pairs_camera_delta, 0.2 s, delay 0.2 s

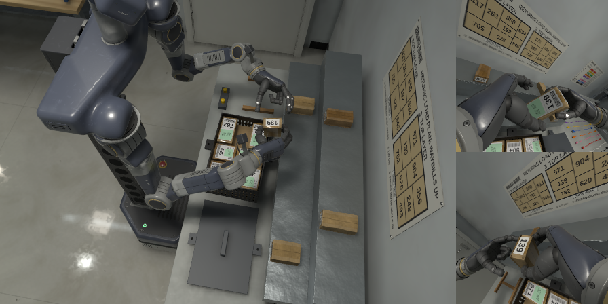R 143 -74 1146, 10 -63 77, 99 3 -10, 55, tips 15 12 124, 23 82 125, 6 82 125, -10 43 56, -22 41 51. L 151 -144 1184, -6 98 -18, -99 -4 10, 88, tips 15 4 124, 24 -98 125, 6 -98 125, -10 -40 66, -21 -39 59. Base. Camera 1312, 0 -47 -88

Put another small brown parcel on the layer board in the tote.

R: position x=+0 y=+0 z=+0 grip=-15 thumb thumb_x=+0 thumb_y=+14 thumb_z=-2 index index_x=+0 index_y=-7 index_z=-1 middle middle_x=+1 middle_y=-7 middle_z=-1 ring ring_x=+0 ring_y=+0 ring_z=+0 little little_x=+0 little_y=+0 little_z=+0 | L: position x=-2 y=+33 z=-6 rotation rx=-1.0 ry=+1.8 rz=-2.1 grip=-21 thumb thumb_x=+0 thumb_y=-12 thumb_z=+0 index index_x=+0 index_y=+12 index_z=+0 middle middle_x=+0 middle_y=+12 middle_z=+0 ring ring_x=+0 ring_y=+0 ring_z=+0 little little_x=+0 little_y=+0 little_z=+0 | base forward=+0 left=+0 turn_left=+0.0
